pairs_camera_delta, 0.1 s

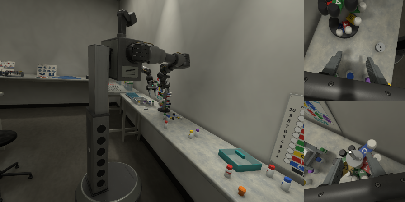R 139 -102 1541, 22 61 76, 90 18 -40, 55. L 12 -63 1670, 18 95 -26, -88 4 -48, 58. Base. Camera 467, 9 -97 -24

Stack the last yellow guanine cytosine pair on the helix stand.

R: position x=-3 y=-19 z=-32 rotation rx=-0.8 ry=+2.8 rz=+1.0 | L: position x=+0 y=+0 z=+0 rotation rx=+0.0 ry=+0.0 rz=+0.1 | base forward=+0 left=+0 turn_left=+0.0
